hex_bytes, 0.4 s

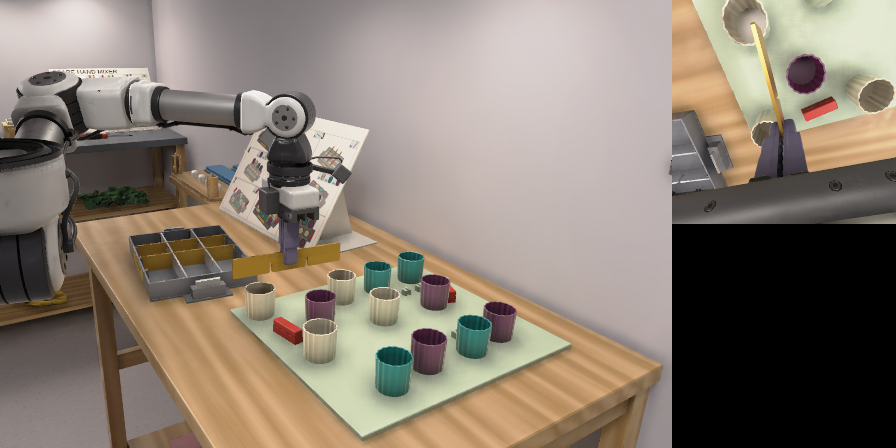R -67 347 855, -1 100 -1, 51 0 -86, 2. Base. Camera 467, 1 32 95, 100 -3 0

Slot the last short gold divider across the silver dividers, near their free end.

6713937FC8067DC86AFFC800800800
